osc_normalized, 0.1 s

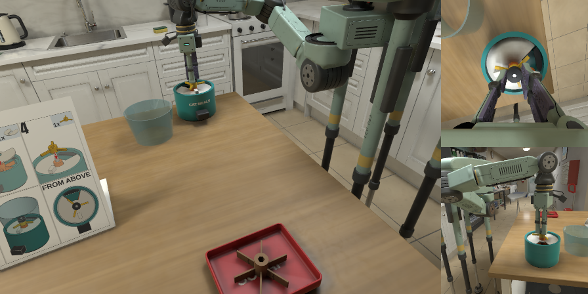R 651 -115 145, 0 0 -100, 1 -100 0, 27. Base. Camera 536 840 481, 3 -83 -56, -100 1 -7

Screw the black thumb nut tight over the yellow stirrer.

[0.007, 0.001, -0.001, 0.001, 0.001, -0.308, 0.71, 0.000, 0.000, 0.000]
